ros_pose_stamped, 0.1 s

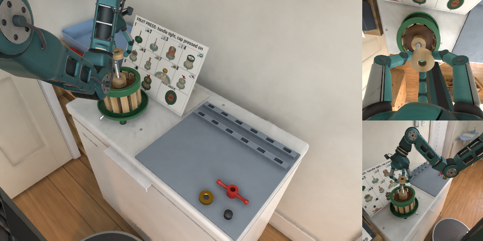R 405 360 281, 0 0 -100, -19 -98 0, 46, tips 0 -32 152, 27 16 151, -26 15 152. Base. Camera 88 -459 789, 42 57 -71, 81 -59 1
pose: {position: {x: 0.4054, y: 0.3600, z: 0.2807}, orientation: {x: 0.995, y: -0.097, z: -0.001, w: 0.001}}
gripper: {position: 0.0460}
thumb: {thumb_x: 0.0000, thumb_y: -0.0322, thumb_z: 0.1517}
index: {index_x: 0.0270, index_y: 0.0156, index_z: 0.1514}
middle: {middle_x: -0.0264, middle_y: 0.0153, middle_z: 0.1515}
base: {forward: 0.0000, left: 0.0000, turn_left: 0.000}

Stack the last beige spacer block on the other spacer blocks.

pose: {position: {x: 0.4016, y: 0.3718, z: 0.2736}, orientation: {x: 0.995, y: -0.101, z: 0.002, w: -0.003}}
gripper: {position: 0.0312}
thumb: {thumb_x: 0.0000, thumb_y: -0.0231, thumb_z: 0.1491}
index: {index_x: 0.0171, index_y: 0.0076, index_z: 0.1475}
middle: {middle_x: -0.0165, middle_y: 0.0073, middle_z: 0.1475}
